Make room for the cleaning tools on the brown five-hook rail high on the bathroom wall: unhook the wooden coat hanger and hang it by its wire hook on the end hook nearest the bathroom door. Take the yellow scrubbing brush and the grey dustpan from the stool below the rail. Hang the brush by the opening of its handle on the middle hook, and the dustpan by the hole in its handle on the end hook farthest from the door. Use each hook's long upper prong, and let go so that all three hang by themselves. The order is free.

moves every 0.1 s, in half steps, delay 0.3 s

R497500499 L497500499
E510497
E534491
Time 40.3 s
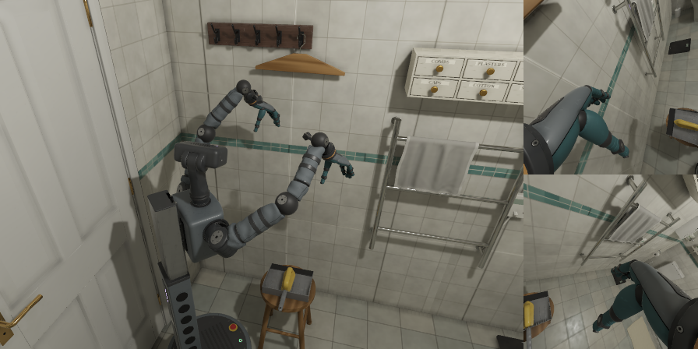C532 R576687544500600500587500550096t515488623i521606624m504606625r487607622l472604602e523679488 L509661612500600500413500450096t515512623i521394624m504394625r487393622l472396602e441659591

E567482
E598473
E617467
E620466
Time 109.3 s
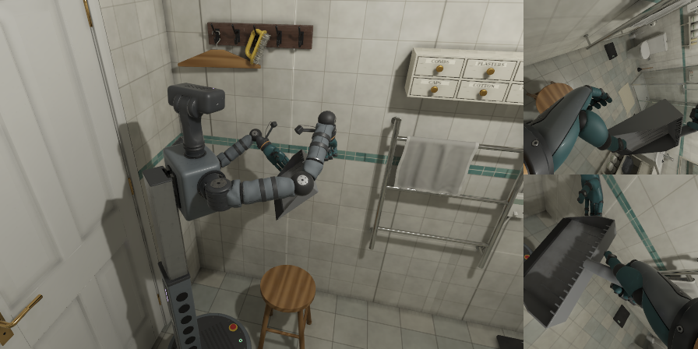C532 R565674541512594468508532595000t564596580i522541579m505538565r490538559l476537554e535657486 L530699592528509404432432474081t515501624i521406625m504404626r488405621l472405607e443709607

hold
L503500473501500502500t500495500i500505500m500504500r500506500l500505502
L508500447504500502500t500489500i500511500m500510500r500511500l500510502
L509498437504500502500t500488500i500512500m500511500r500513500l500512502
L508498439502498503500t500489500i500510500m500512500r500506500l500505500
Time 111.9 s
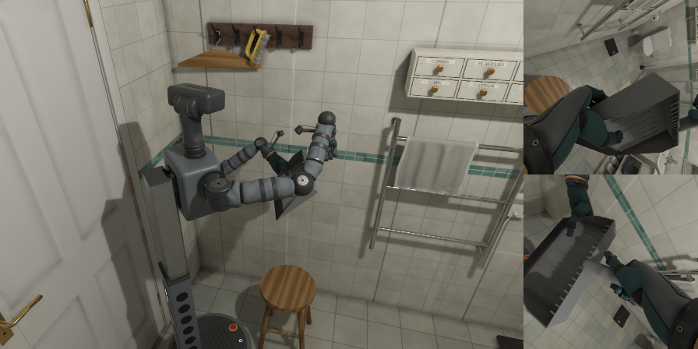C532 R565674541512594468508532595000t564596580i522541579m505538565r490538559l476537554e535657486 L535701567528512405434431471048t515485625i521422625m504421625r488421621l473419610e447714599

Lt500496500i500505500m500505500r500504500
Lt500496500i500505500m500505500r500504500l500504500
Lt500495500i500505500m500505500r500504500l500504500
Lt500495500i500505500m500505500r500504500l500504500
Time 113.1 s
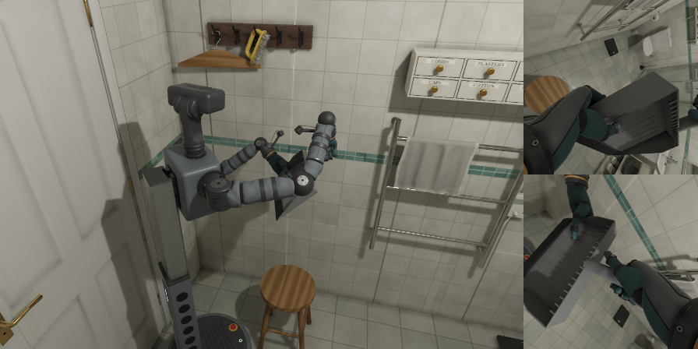C532 R565674541512594468508532595000t564596580i522541579m505538565r490538559l476537554e535657486 L535701567528512405434431471011t515468625i521441625m504441625r488438621l472435610e447714599

Lt501490498i500504499m500502499r500507500l501508500
Lt503473490i499511495m500505497r500508500
Lt505461480i499518489m501508494
Lt505463478i498522487m501511493l501504498
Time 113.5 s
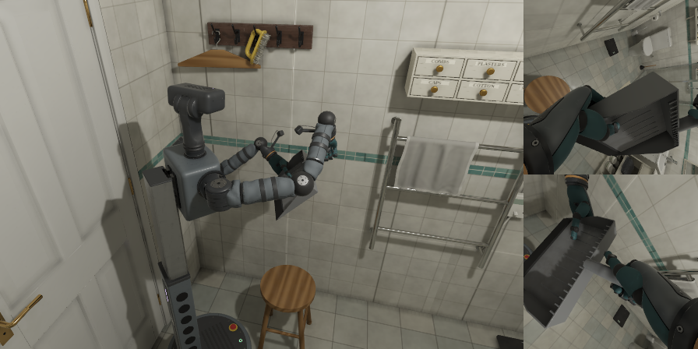C532 R565674541512594468508532595000t564596580i522540579m505538565r490538559l476537554e535657486 L535701567528513405434431471007t515469625i521447626m504447626r488443621l472443610e447714599

Lt505464479i499523487m501512493r501507497l501505498
Lt505465480i500523488r501508496
Lm501512494l501504499
hold
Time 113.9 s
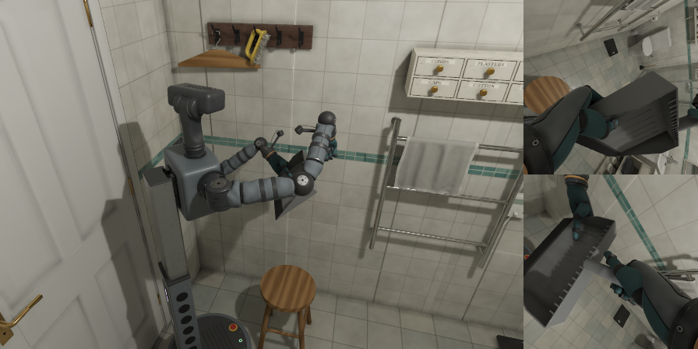C532 R565674541511594468508532594000t564596580i522540579m505538565r490538559l476537554e535657486 L535701567528512405433431471000t515460623i520448625m504447624r488447622l472446610e447714599

Ri500500506m500500509r500500509l500500508
Ri500505510m501501510
Ri500506510m500502511r499500510l498500508
Ri499507510m500503511r498502510l497501508
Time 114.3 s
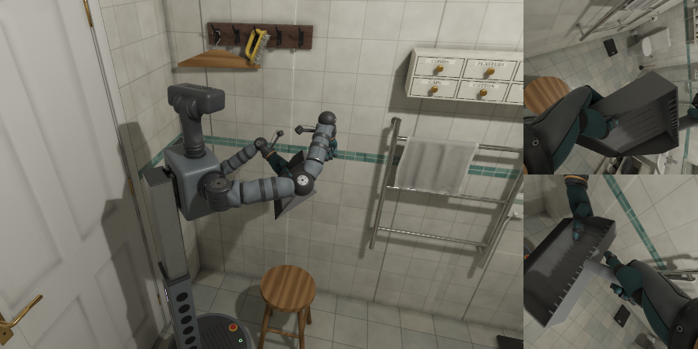C532 R565674541511594468508532594000t564596580i522540580m505537566r490537561l476537556e535657486 L535701567528512405433431471000t516460623i520448625m506448624r487448622l472447610e447714599

Ri499508509m500504511r499503510l497502509
Ri499509509m500505511r500504510l498502509 Ll502504499
Ri500510509m500506511r500505510l499504509
Ri497511508m500507511r500506510l499505509
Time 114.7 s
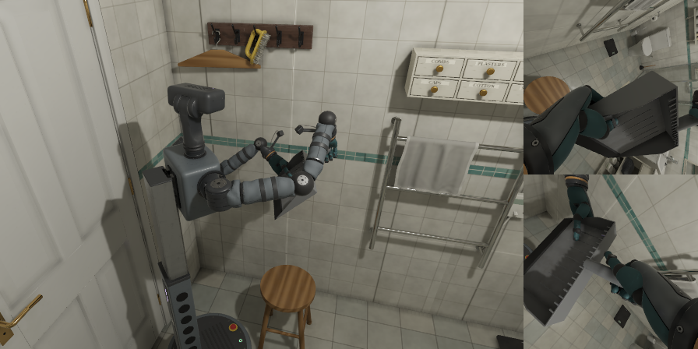C532 R565674541511594468508532595000t564596580i521546593m505539580r489538573l474537566e535657486 L535701567528512405433431471000t516460623i520448625m506448624r487449622l472447610e447714599

R496502498499500498500i497512507m500508510r500506510l499506508
Ri496513506m500509510r500507510l499506508
Ri497513505m500510510r499508509l499507508
R496498500i499507504m501511509r500509509l499507507
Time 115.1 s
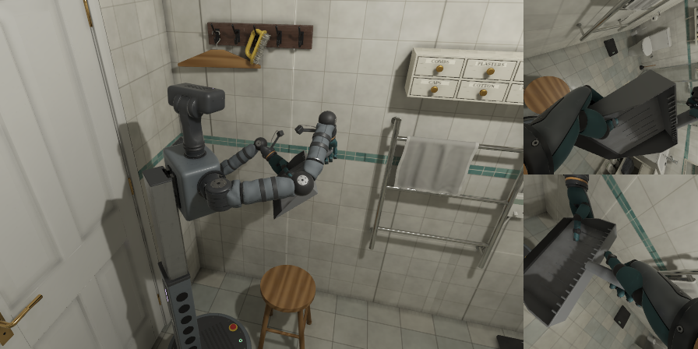C532 R565674541511594468508532595000t564596580i519561605m505548596r489545587l472543579e535657486 L535701567528512405434431471000t516460623i520447625m506448624r488450621l473449609e447714599

Ri501502504m501512508r500510508l499506506
Ri501499504m501513507r500509507l500504505 Lt503465480i499524487
Ri500499503m501514507r500507506l500503504
R502488499503500498500i500498503m500508505r500505505l500502504
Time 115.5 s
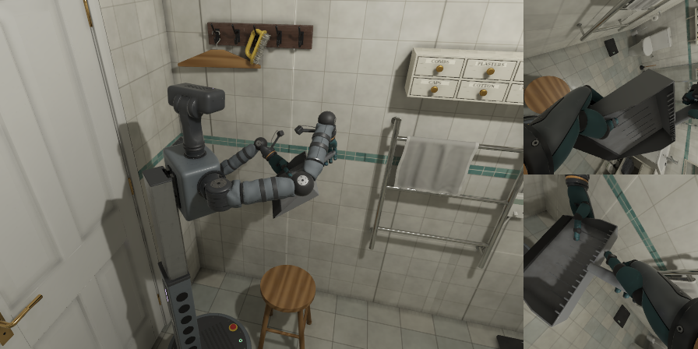C532 R565674541511594468508532595000t564596580i518573611m505559606r488554598l471550587e535657486 L535701567528513405434431471000t516460623i520447625m506449624r488450621l473450609e447714599

R511466503507498496500i501495503m499502504r500504505l500503504
R527450503512496493500i501492502m499499504r500503505l499502504
R544440500518496492500i501493502m499499504r500503504l499503504 Ll499501500
R551438496523494489500i501498503m500501504r500503504l499503504
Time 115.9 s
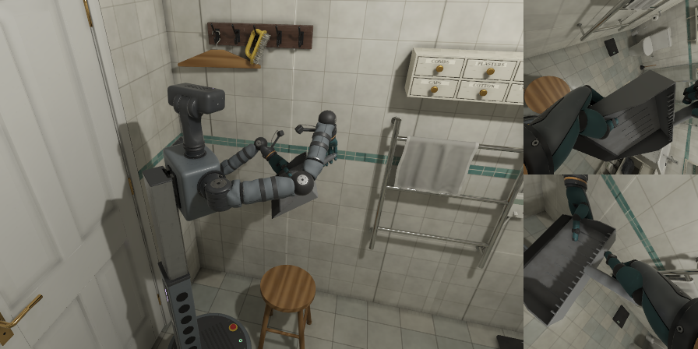C532 R566672542512594469508530595000t564596580i519572616m505573615r488563606l471554593e535656486 L535701567528513405434431471000t516460623i520447625m506449624r488451620l474451609e447714599

R547438493524492486500i500506503m500503504r500504504l500503503
R534444494526492485500i500511503m500504504r500504504l500503503 Lt502466481l500499500
R516450495530492484500i500509503m500505504r499504504l500503503
R504456495532492483500m500505503r499504504l500503503 L496498498500500500500
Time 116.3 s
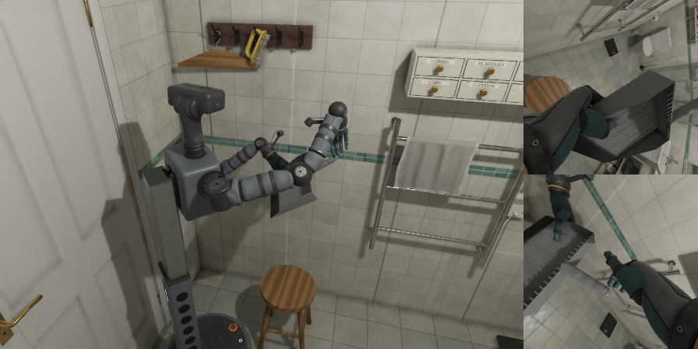C532 R576659542520597484505515599000t564596580i520567620m505573620r488567611l470558598e533649488 L535701567528513405434431471000t516460623i520447625m506449624r488452620l473451609e447714599

R500458496532492483500i501502502r499505503l500504503e505514465
R499458498533492485500i501503502r500505503l499504503 L490476506499492498500l500501500
R499458498533492485500r500505503l499504503 L475436521498480497500
R497458499532492483500i500502501r500504503l499504502 L465412532497472495500
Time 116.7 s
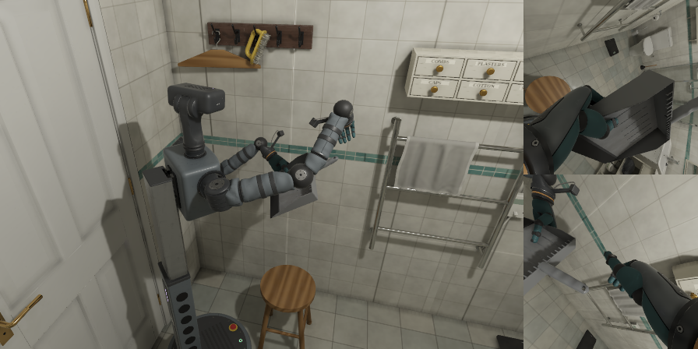C532 R581648542532595508499492600000t564596580i520577623m505579625r488573617l470562602e533648484 L535701567528513405434431471000t516460623i520447625m506449624r488452620l473450609e447714599

R498456501532492483500r500504502l499505502 L464404533496468493500
R500458500533492485500l499505502 L465404532496468493500
R502460499533492485500l500504502 L465404532497468495500
R502460499532492483500l500504502 L467406531497470495500
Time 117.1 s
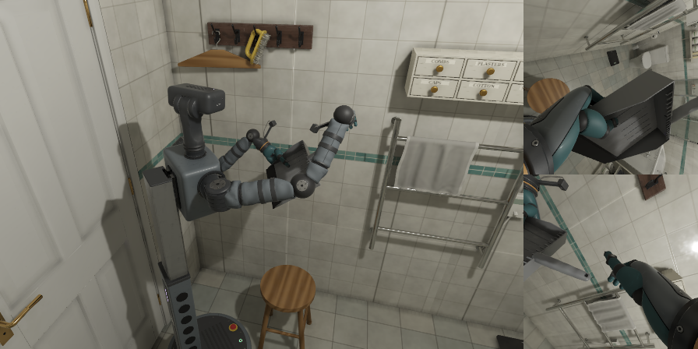C532 R582638543542585533491468594000t564596580i521580625m505580625r487579621l469567606e534652476 L531687572544512411438432461000t516460623i520447625m506449624r488452620l473451609e445712602

R500460500532492483500l499504501 L466406529496470493500
R500460500532492483500l499505501 L466406529498468492500
R500460500532492483500l499505501 L466404529498468492500
R500468500525494487500l499505501 L466404529496470493500t501466482i498525486m499510495e514424536
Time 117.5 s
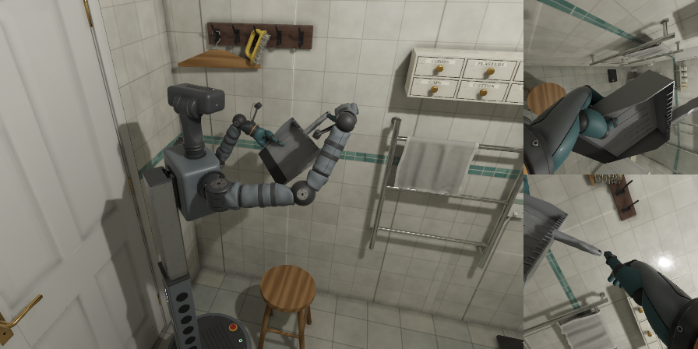C532 R583627544549566558479445581000t564596580i521580625m505580625r488581621l468574609e534658473 L524663581567508426448434446000t516460623i520447625m506449624r488452620l473451609e448702610

Rl499504500 L468406528496470493500e498410540
R496496500 L469406530496468493500e490402538
Rl500501500 L466406529498468492500t501466481m500508495e484400532
L466406529498470492500e479400524
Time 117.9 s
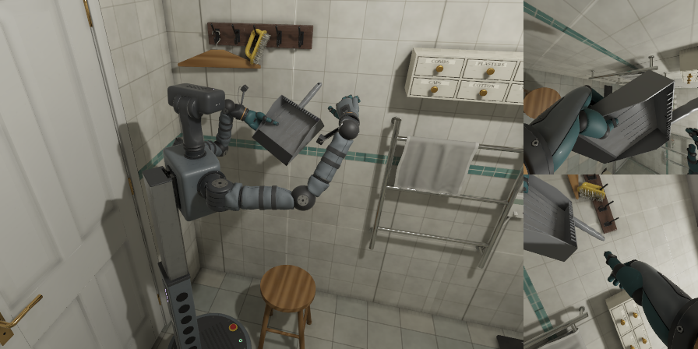C532 R584621544551550570470434569000t564596580i521580625m505580625r488581621l467580610e535662473 L518645587582504442458436436000t516460623i521447625m505449624r488452620l473451609e452690616

L468404528498470492500e479400512
L468404528498470492500m502507496e474400504
L470404527498468492500e470400497
L467404527498468492500e476406486
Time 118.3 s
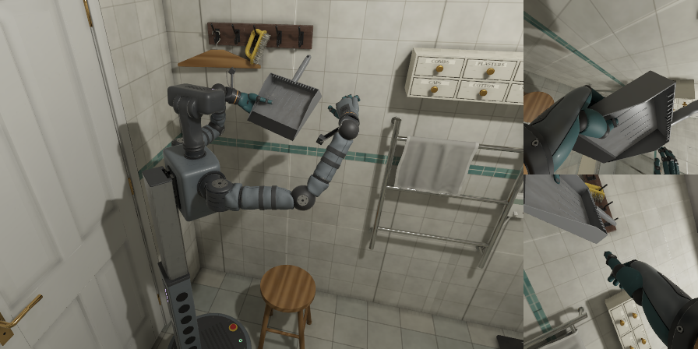C532 R584620545551550570470434569000t564596581i521580625m505580625r488581621l466581609e535662473 L512621596594499467474436427000t516460623i521447625m503449624r488451620l473451609e447661624

L467402527498468492500t500467481m500509496e482416481
L474426520499476494500e491440480
L488466507
L496492500501498497500
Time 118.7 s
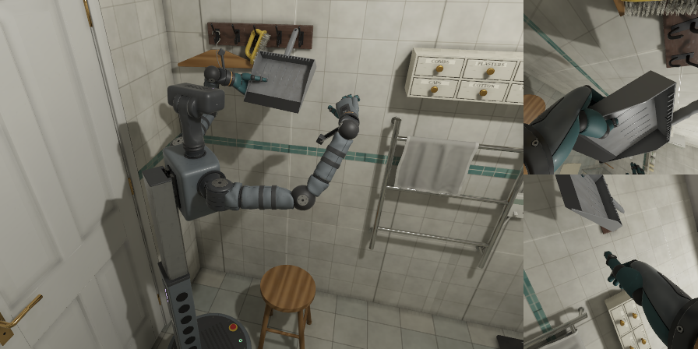C532 R584620545551550570470434569000t564596581i521580625m505580625r488581621l467581610e535662473 L506603602599495488488436424000t516460623i522447625m505449624r488451620l473451609e442644623

L497498499
hold
hold
hold
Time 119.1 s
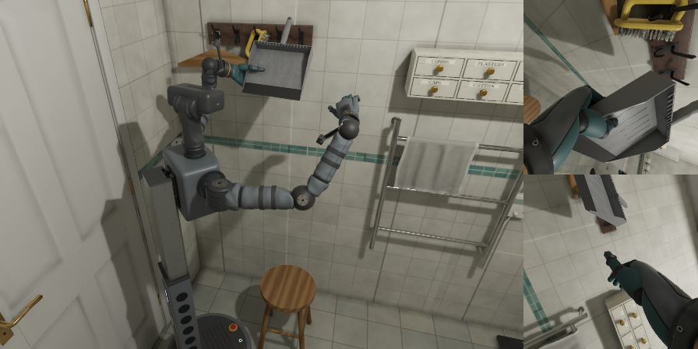C532 R584621545551550570470434569000t564596581i521580625m505580625r488581621l467581610e535662473 L504596605600494496493436424000t516460623i522447625m503449624r488451620l473451609e441636620

R493498500 L495498496
R493498500
hold
hold
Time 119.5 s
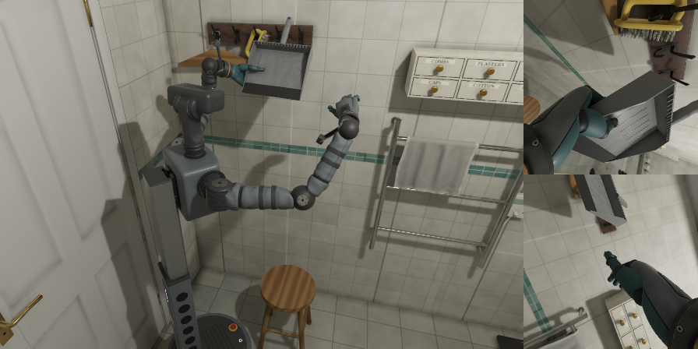C532 R584620545551550570470434569000t564596581i521580625m505580625r488581621l467581610e535662473 L504596605600493496492436424000t516460623i522447625m503449624r488451620l473451609e441636620

L510502513499500503500
L522504526497502506500t499467482i497526486m502508496
L526508531495502508500
L520508530497502506500
